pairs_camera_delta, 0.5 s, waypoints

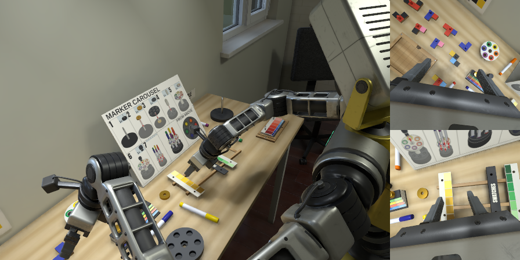R -5 136 979, -39 54 74, 59 -47 66, 57. L -256 218 604, -47 70 54, 12 -55 82, 110. Base. Camera 732, -3 -83 -56

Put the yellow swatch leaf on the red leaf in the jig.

R: position x=-24 y=+23 z=-14 rotation rx=+0.5 ry=+5.0 rz=+4.2 | L: position x=+0 y=+0 z=+0 rotation rx=+0.1 ry=+0.0 rz=+0.0
